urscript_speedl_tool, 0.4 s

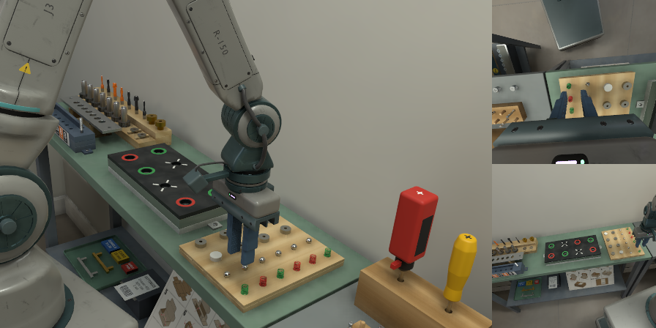R 21 461 672, 0 100 0, -61 0 79, 26. Base. Camera 552, 3 42 91, 100 -6 0

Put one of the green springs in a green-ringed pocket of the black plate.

speedl(in_tool([-0.001, -0.020, 0.046, -0.01, 0.01, 0.02]), a=5)
rq_move(195)
set_base([0.000, 0.000, 0.000])
